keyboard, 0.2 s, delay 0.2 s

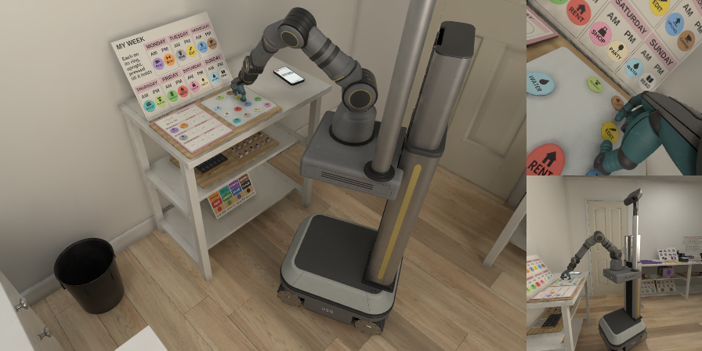R -105 860 1374, 0 100 0, -52 0 85, 21, tips 14 16 90, 14 62 91, 5 37 62. Base. Camera 877, -1 68 73, 100 1 0

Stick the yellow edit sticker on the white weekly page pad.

> x1 thumb -1 -4 1 index 1 -5 0 middle 0 0 2
